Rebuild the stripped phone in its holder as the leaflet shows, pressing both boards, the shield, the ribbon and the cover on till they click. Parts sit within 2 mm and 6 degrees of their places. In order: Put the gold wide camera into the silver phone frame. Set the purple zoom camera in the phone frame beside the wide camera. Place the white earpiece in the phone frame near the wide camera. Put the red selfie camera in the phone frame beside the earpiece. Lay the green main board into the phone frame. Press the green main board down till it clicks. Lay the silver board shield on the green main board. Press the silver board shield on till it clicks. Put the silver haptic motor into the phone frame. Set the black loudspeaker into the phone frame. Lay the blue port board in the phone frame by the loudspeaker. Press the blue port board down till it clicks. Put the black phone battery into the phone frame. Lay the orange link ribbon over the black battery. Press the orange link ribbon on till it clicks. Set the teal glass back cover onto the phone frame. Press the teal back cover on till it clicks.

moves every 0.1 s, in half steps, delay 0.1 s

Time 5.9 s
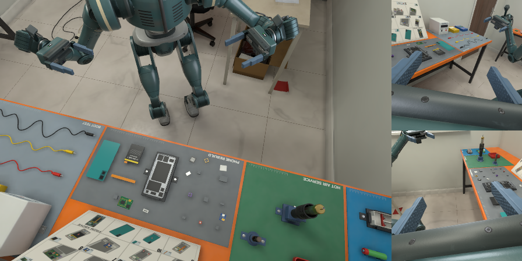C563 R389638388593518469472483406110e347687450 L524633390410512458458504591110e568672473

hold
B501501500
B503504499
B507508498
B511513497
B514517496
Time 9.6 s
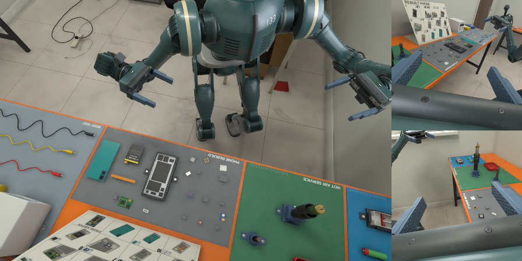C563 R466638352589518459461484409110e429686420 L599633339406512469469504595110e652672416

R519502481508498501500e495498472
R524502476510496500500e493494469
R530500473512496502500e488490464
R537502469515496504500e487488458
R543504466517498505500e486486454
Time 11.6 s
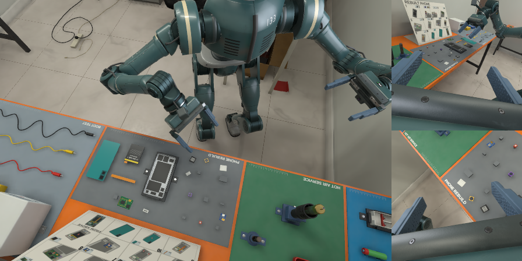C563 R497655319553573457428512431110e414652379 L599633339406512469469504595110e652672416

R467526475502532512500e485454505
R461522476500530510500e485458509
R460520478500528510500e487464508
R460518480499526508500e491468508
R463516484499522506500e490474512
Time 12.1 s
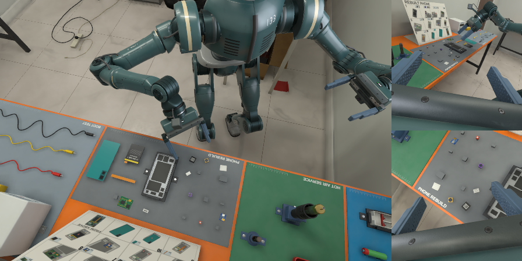C563 R486662311529578445410503457110e409639381 L599633339406512469469504595110e652672416

R465514488499520504500e492478512
R470510491498518502500e490484514
R475506494498514502500e495486509
R479506495498510502500e495490509
R487504496498506502500e497492505
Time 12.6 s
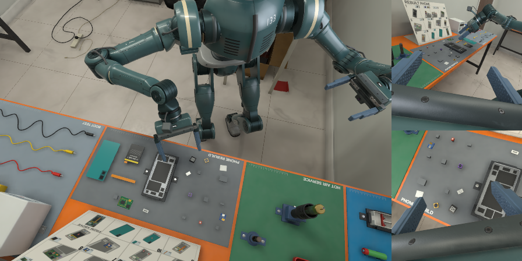C563 R478665309518578440404500471110e407634384 L599633339406512469469504595110e652671416

Re496494503
R498500500
hold
hold
hold
R512506502500500500460
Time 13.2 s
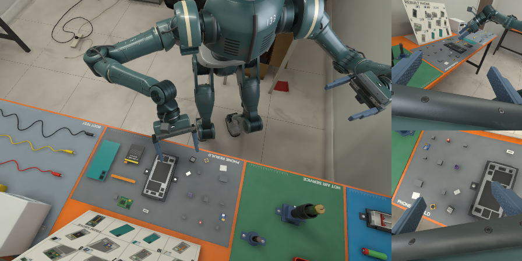C563 R478665309517578440404500472110e407633384 L599633339406512469469504595110e652672416

R527516504500500500460
R544530507500500500460
R557542511500500500460
R563552514500500500460
R563558512500500500460
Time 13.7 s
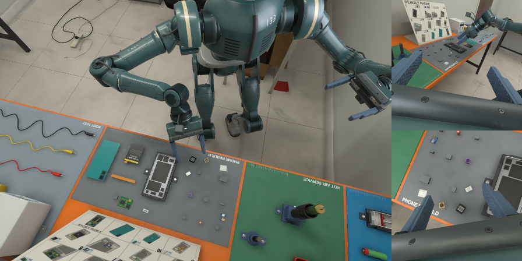C563 R490674311518578440404500472073e413642375 L599633339406512469469504595110e652672416

R555560511500500500460
R542560509500500500462
R528554507
R517548503
R508538501
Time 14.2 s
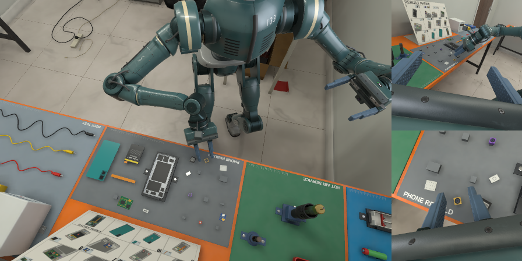C563 R500689313518578440404500472028e420653370 L599633339406512469469504595110e652672416

R504528501
R502514502
hold
hold
R502512498
R501522496500500500486
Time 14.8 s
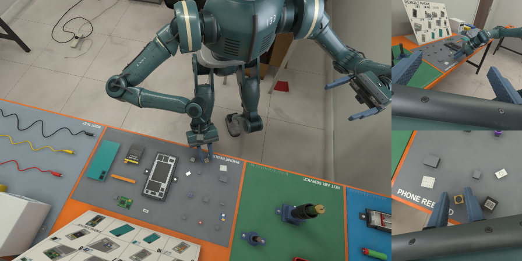C563 R501693314518578440404500472026e420654370 L599633339406512469469504595110e652672416

R501518496
hold
hold
R500500500500500500496
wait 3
R500486500
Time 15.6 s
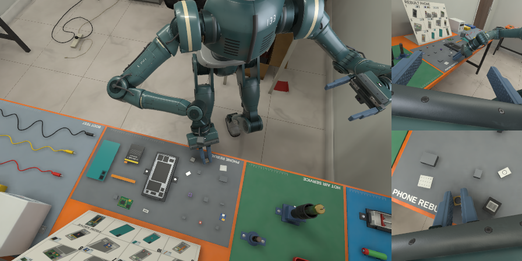C563 R501696313518578440404500472014e421656371 L599633339406512469469504595110e652672416

R496472499
R482472487502508500500
R463480472500518500500
R442486457500524500500
R428490447500526500500
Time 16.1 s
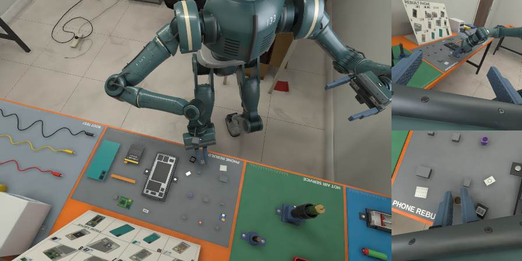C563 R496691309512578439402500480014e420653370 L599633339406512469469504595110e652672416

R421494440500526500500
R421496438500524500500
R421498440498524500500
R421500442498524500500
R428502447500522500500
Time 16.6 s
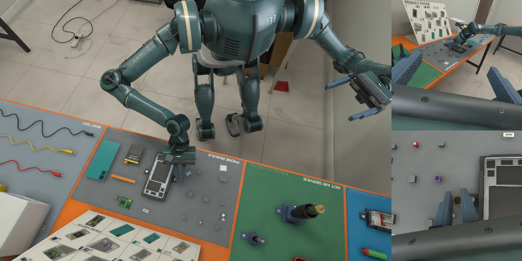C563 R472690290496578438400500506014e416649373 L599633339406512469469504595110e652672416

R437504454500520500500
R449504460500518500500
R458506469498516502500
R470508479498514502500
R482510487500512500500
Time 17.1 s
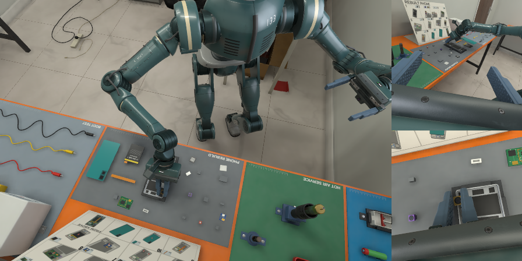C563 R459691280485578439403499523014e418650371 L599633339406512469469504595110e652672416

R491506493
hold
hold
hold
R500504502
R500508502
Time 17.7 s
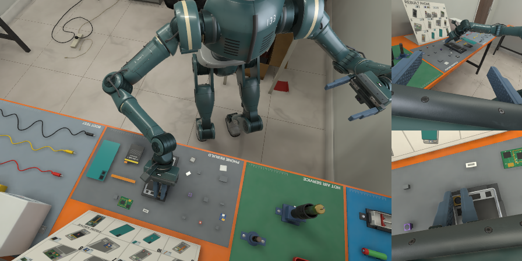C563 R458692279484578440403500525014e418651371 L599633339406512469469504595110e652672416

hold
hold
hold
R500500500500500500510
R500500500500500500505
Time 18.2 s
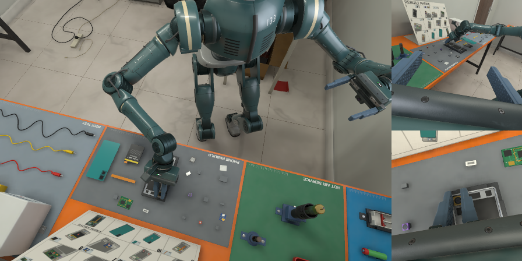C563 R458693280484578440403500525015e418651371 L599633339406512469469504595110e652672416

hold
hold
hold
hold
R500492500
R504486499500500500504
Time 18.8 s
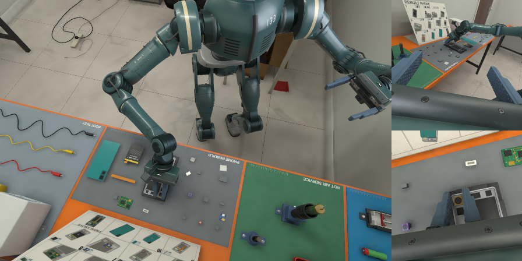C563 R458693280484578440403500525019e418651371 L599633339406512469469504595110e652672416

R516482501
R535482502e513498482
R555486501498502500500
R571492502
R573498502498500500500
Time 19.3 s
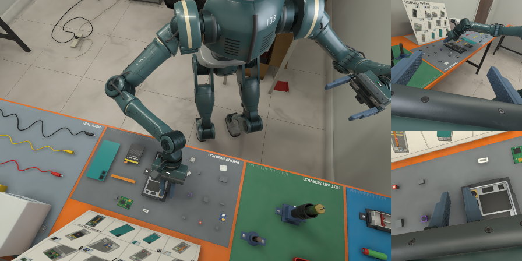C563 R469689280483578439403500526023e424652365 L599633339406512469469504595110e652672416

R567502501
R557506501
R547508500
R533512501498500502500
R520514501
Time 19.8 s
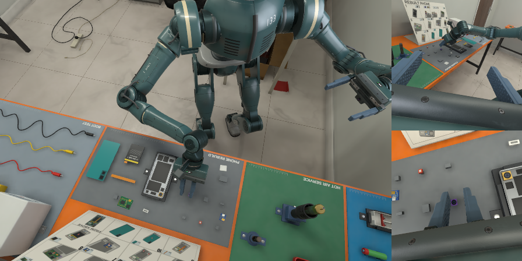C563 R483690280483577438403500526023e431656359 L599633339406512469469504595110e652672416

R511510502
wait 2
R500500500
hold
R499506496
R499514494
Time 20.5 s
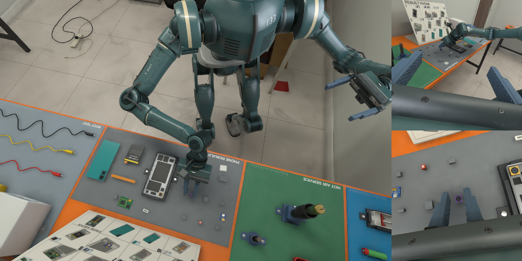C563 R485692281483576438403499526023e433658358 L599633339406512469469504595110e652672416

R499516496
R500514498
hold
hold
R500500500500500498486
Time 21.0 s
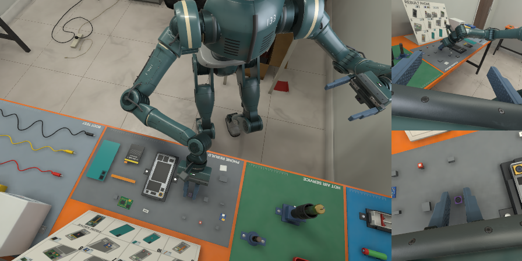C563 R485695280483577438403499526023e434659359 L599633339406512469469504595110e652672416

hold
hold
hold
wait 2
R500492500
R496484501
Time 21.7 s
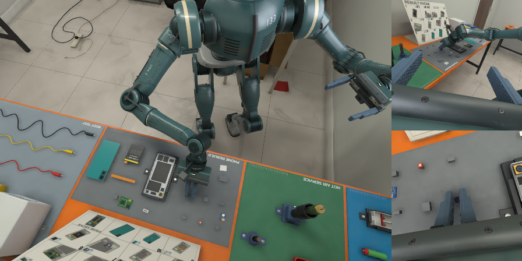C563 R485695280483577438403500526011e434659359 L599633339406512469469504595110e652672416

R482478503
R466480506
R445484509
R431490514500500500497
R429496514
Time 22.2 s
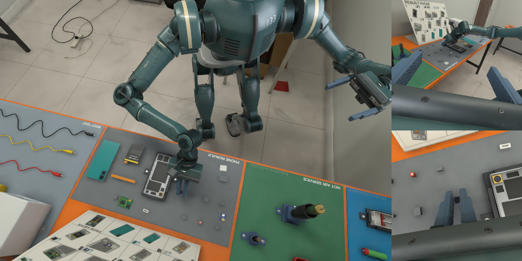C563 R475690281483577438403500526012e428655362 L599633339406512469469504595110e652672416

R437502511
R447506509
R457506507
R470510505
R482512503
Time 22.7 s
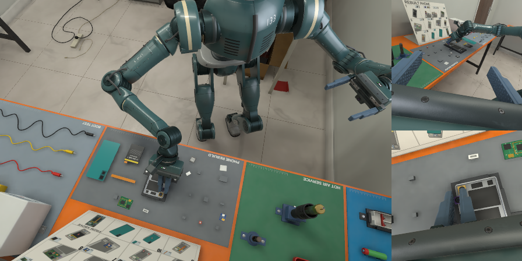C563 R460691284484577438403500526011e417650372 L599633339406512469469504595110e652672416

hold
hold
hold
R500504500
R500508500
hold
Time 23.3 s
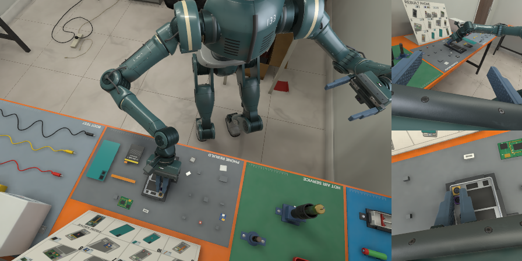C563 R459693284483577438403500526011e416650373 L599633339406512469469504595110e652672416

hold
hold
R500500500500500500505
hold
hold
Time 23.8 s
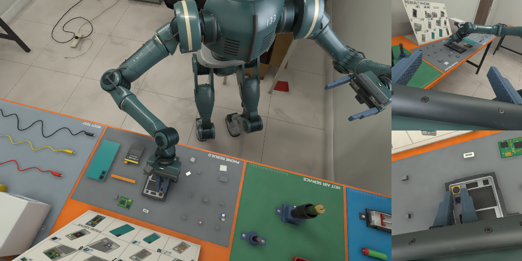C563 R459693284483577438403500526016e416650373 L599633339406512469469504595110e652672416

hold
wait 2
R500494500
R500486498500500500515
R487480484500502500500
R472480468500504502500
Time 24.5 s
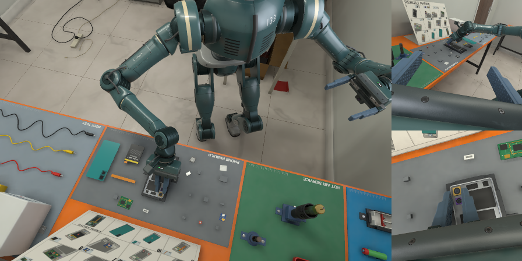C563 R458690283483577438404500526025e417649373 L599633339406512469469504595110e652672416

R461488452500506500500
R454496443498508500500e513496480
R454506447498506500500
R464512455498504500500
R477518469498504500500
